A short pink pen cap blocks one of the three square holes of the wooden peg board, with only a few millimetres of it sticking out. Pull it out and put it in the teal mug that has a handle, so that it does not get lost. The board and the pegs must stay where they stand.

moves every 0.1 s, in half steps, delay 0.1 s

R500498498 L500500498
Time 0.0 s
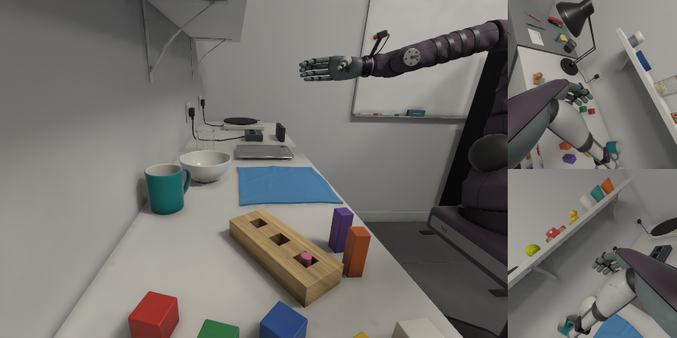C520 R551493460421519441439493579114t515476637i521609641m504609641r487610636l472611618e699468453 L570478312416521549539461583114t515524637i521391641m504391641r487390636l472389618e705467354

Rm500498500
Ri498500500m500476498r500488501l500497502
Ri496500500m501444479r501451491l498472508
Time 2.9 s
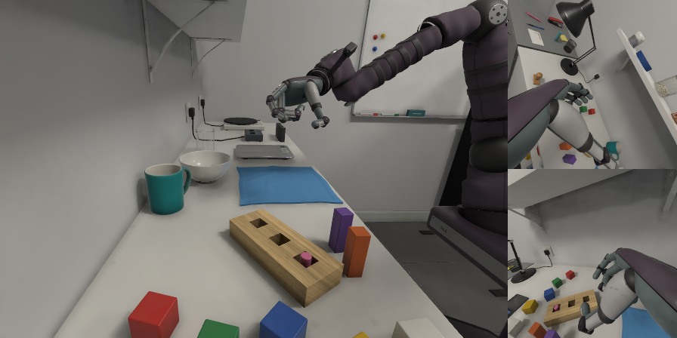C520 R524524379498566425402484488031t515509626i515575626m507535580r491532570l478532562e638464430 L569478312416521549539461584114t515524637i521391641m504391641r487390636l472389618e705467354

R476574387524460496500
R480580390524460496500
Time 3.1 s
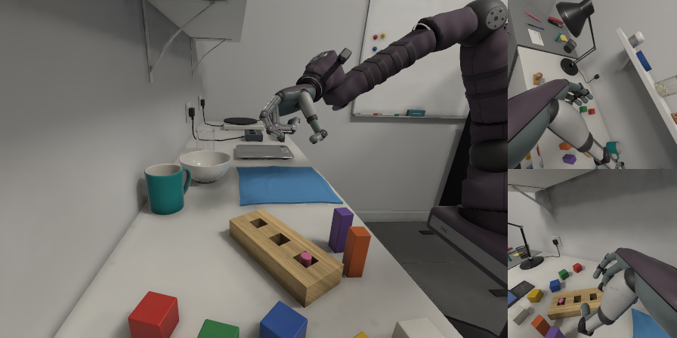C520 R522530369509571430404487475032t515508626i515576626m507535580r491532570l478531563e630468421 L569478312416521549539461584114t515524637i521391641m504391641r487390636l472389618e705467354

R488584397522460496500
R498588409519462495500
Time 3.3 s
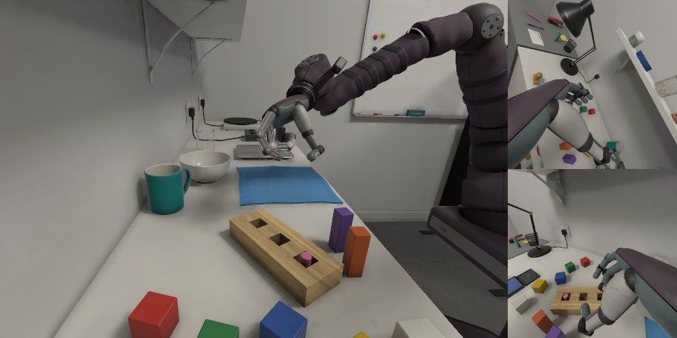C520 R520537360518576437408491463033t515508626i515576626m507535580r491532570l478531563e622473413 L569478312416521549539461583114t515524637i521391641m504391641r487390636l472389618e705467354

R505578428517468495500
R508562452514476498500
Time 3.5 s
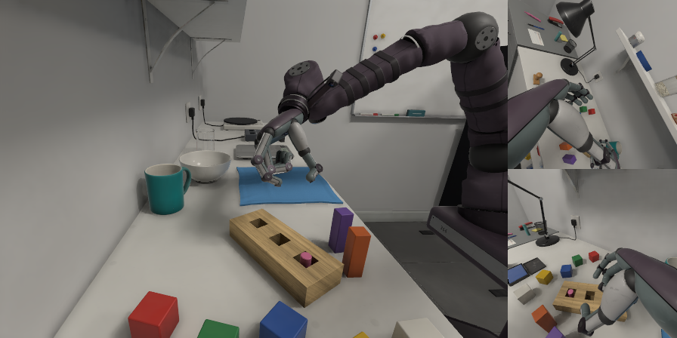C520 R520545352526579445413495451033t515508626i515576626m507535580r491532570l478531563e616478407 L569478312416521549539461583114t515524637i521391641m504391641r487390636l472389618e705467354

R507538472508484499500
R506520487
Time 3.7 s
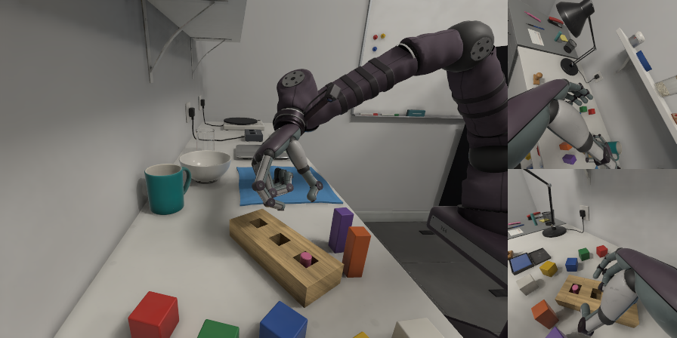C520 R521551347532581451417499444033t515508626i515576626m507535580r491532570l478531563e612483404 L569478312416521549539461583114t515524637i521391641m504391641r487390636l472389618e705467354

hold
hold
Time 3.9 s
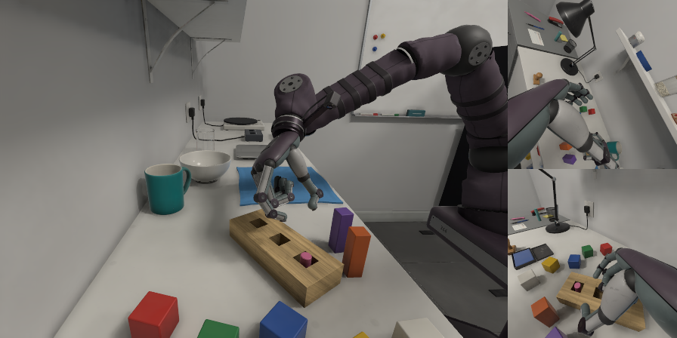C520 R521554346534582454419500441033t515508626i515576626m507535580r491532570l478531563e611484402 L569478312416521549539461583114t515524637i521391641m504391641r487390636l472389618e705467354

hold
hold
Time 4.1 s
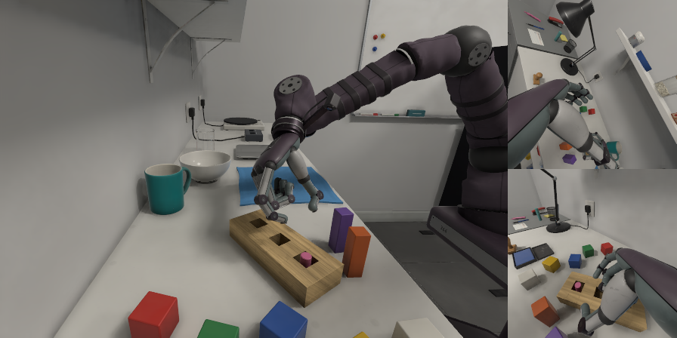C520 R521554346534582453419500441033t515508626i515576626m507535580r491532570l478531563e611485402 L569478312416521549539461583114t515524637i521391641m504391641r487390636l472389618e705467354

hold
hold
R504496501
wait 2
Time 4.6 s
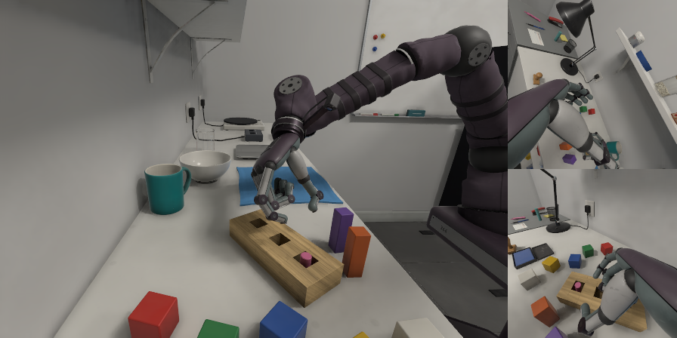C520 R522554346534582453419500441033t515508626i515576626m507535580r491532570l478531563e611484402 L569478312416521549539461583114t515524637i521391641m504391641r487390636l472389618e705467354

hold
R502500498t500500499i500499498
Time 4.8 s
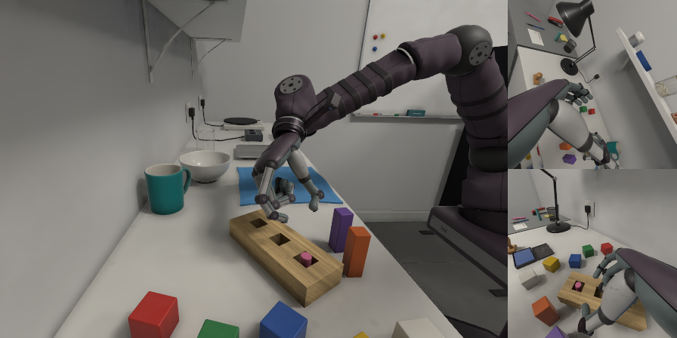C520 R522554346534582453419500441033t515508626i515576626m507535580r491532570l478531563e611484402 L569478312416521549539461583114t515524637i521391641m504391641r487390636l472389618e705467354

R503506485t500511496i501488496
R507514470
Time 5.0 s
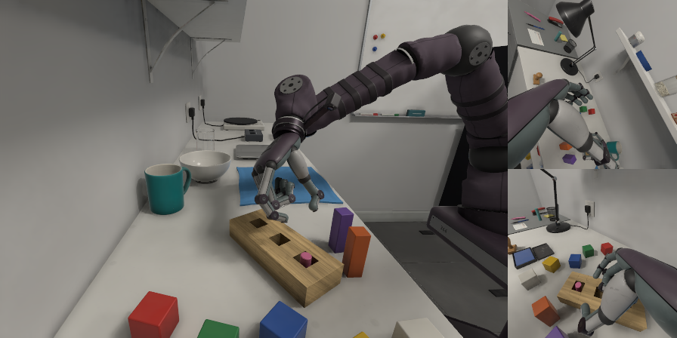C520 R522554345534582453419500441031t515509625i515575625m507535580r491532570l478531563e611484402 L569478312416521549539461583114t515524637i521391641m504391641r487390636l472389618e705467354

R508522456t500502499i500501500
R509528450t500508498i501494497m500500498r500500497l500501498
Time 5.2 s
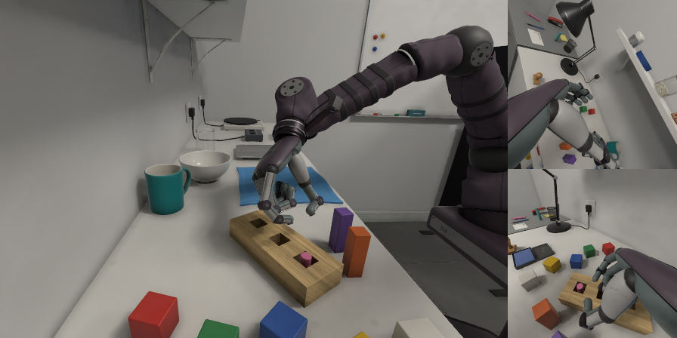C520 R522555343534582453419500441018t515518622i516565623m507535580r491532570l478531563e611485401 L569478312416521549539461583114t515524637i521391641m504391641r487390636l472389618e705467354

R508528454t500502500i500497500m500500501r500500499l500501500
R507528460t500502499m500500501r500500501l500500501
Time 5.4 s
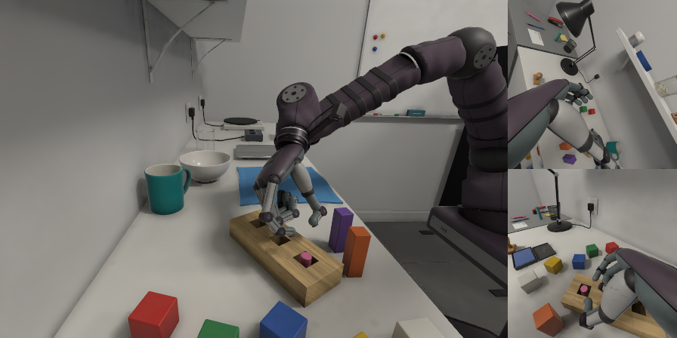C520 R523558338534582453419500441015t515520622i516564622m507535579r491532569l478532562e611486399 L569478312416521549539461583114t515524637i521391641m504391641r487390636l472389618e705467354

R507528472t500499500i500498500m500500501r500500501l500500501
R505526481t501508498i502490496m500500496r500501497l500500497
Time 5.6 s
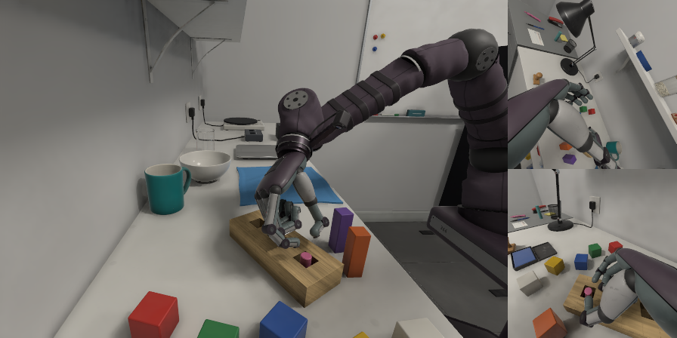C520 R523561334534582454419500441014t515520621i516563622m507535580r491532570l478532563e610487397 L569478312416521549539461583114t515524637i521391641m504391641r487390636l472389618e705467354

R504522489t501500500i500501500m499500500r500499500l500499500
R503520493m500500501r500499501l500499501
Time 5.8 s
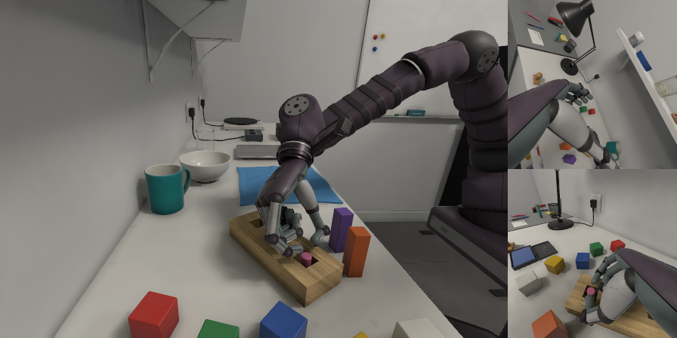C520 R523563333534582453419500441008t516524621i517558620m506535578r491533568l478532561e610488396 L569478312416521549539461583114t515524637i521391641m504391641r487390636l472389618e705467354

R502516498t500496501
R502512500
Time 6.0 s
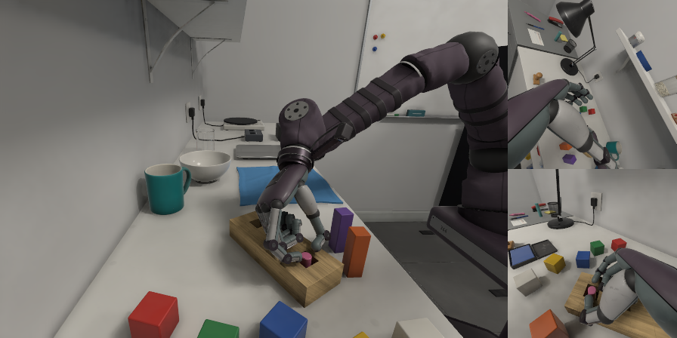C520 R524565333534582454419500441014t516521621i516563622m506535579r491532570l478531563e609488396 L569478312416521549539461583114t515524637i521391641m504391641r487390636l472389618e705467354

hold
R502502502
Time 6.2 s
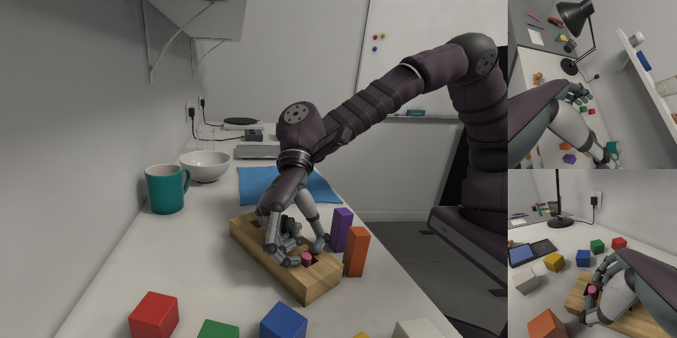C520 R524566333534582453419500441014t516520621i516564622m507535580r491532570l478531563e609489396 L569478312416521549539461583114t515524637i521391641m504391641r487390636l472389618e705467354

Rt499500500
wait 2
Rt500505500i500495500
hold
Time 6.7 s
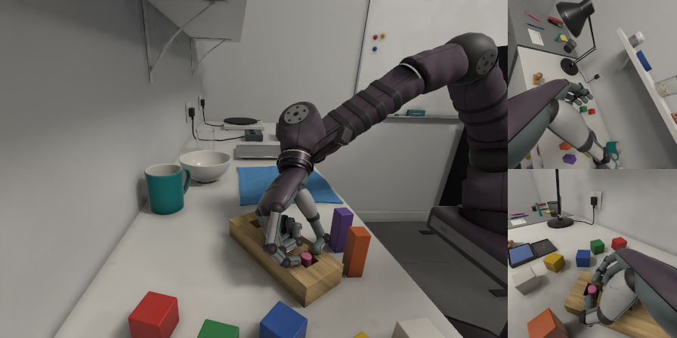C520 R524566333534582453419500441014t516520621i516564622m507535580r491532570l478531563e609489396 L569478312416521549539461583114t515524637i521391641m504391641r487390636l472389618e705467354

hold
Ri501496500
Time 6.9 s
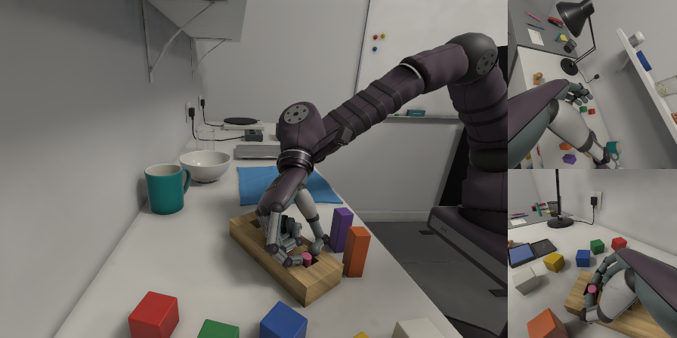C520 R524566333534582453419500441008t517524621i516560622m507535579r491532570l478531563e609489396 L569478312416521549539461583114t515524637i521391641m504391641r487390636l472389618e705467354

Ri501496500
Rt500501500i501496500
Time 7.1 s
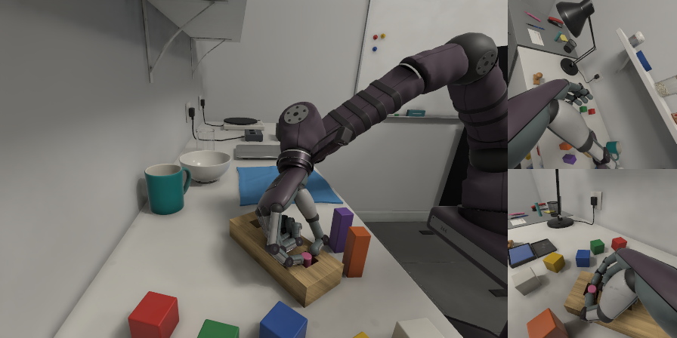C520 R524566333534582453419500441006t517525621i517558622m507535579r491532570l478531563e609489396 L569478312416521549539461583114t515524637i521391641m504391641r487390636l472389618e705467354

Rt500503500i500496500
Rt500504500i500496500
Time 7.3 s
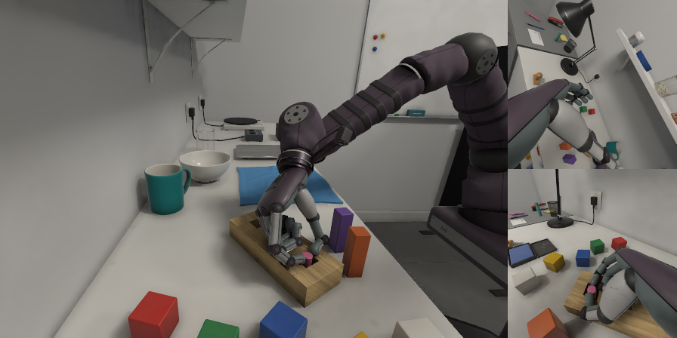C520 R524566333534582453419500441005t517526621i517556622m507535579r491532570l478531563e609489396 L569478312416521549539461583114t515524637i521391641m504391641r487390636l472389618e705467354

Rt499500500i499500500
Rt499502499i500498498m500500499r500501499l500501499
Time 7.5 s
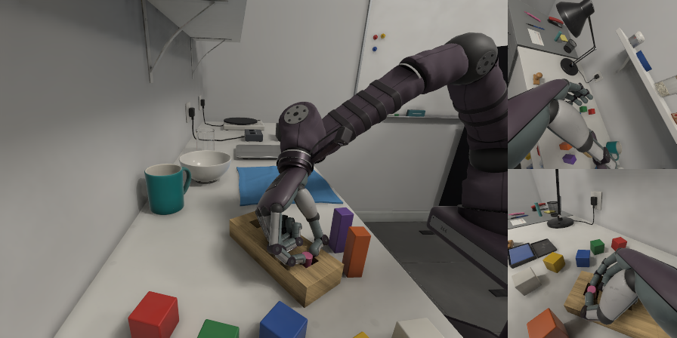C520 R524566333534582453419500441003t517527622i517555623m507535579r491532570l478531563e609489396 L569478312416521549539461583114t515524637i521391641m504391641r487390636l472389618e705467354

Rt500504498i501495497m500500496r500500496l500500497
Rt500505498r500500496l500500497
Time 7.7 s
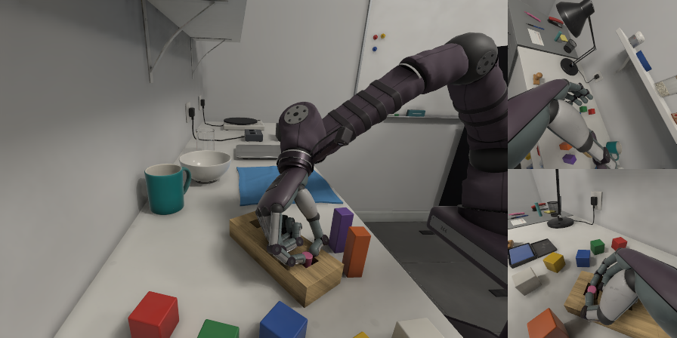C520 R524566333534582453419500441003t517527621i517555622m507535579r491532569l478532562e609489396 L569478312416521549539461583114t515524637i521391641m504391641r487390636l472389618e705467354

R500498502t500505499i501493498m500500496r500500496l500501497
R500492502m500500496r500501496l500501497
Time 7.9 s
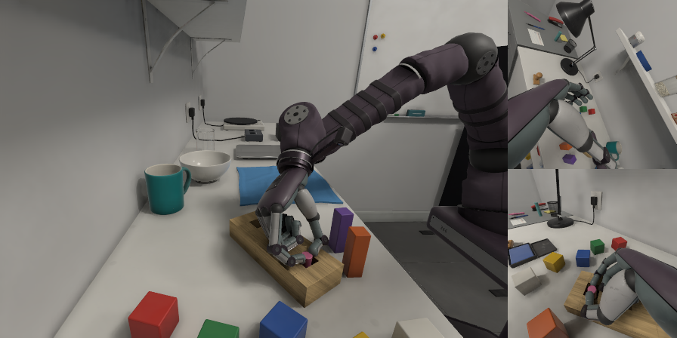C520 R524566333534582453419500441003t517528621i517555622m507535575r491532565l478532559e609489396 L569478312416521549539461583114t515524637i521391641m504391641r487390636l472389618e705467354

R502486502m500500496l500501497
R502476500t500504499i501494497m500500496r500501497l500501497
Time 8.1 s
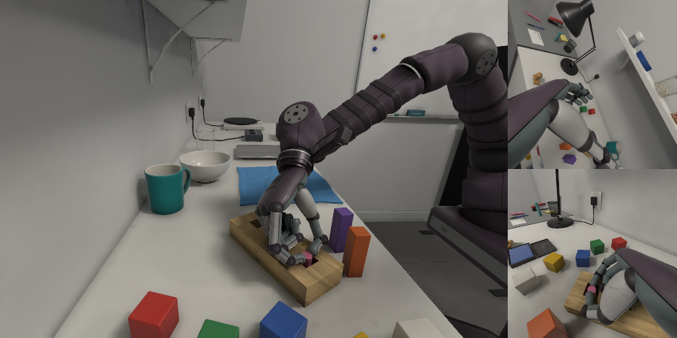C520 R523565333534582454419500441003t517528621i516555623m507535573r491533563l478532558e609489396 L569478312416521549539461583114t515524637i521391641m504391641r487390636l472389618e705467354

R502464500t500502499i501496497m500500496r500501497l500501497
R502454500i501497498m500501498r500502498l500501498
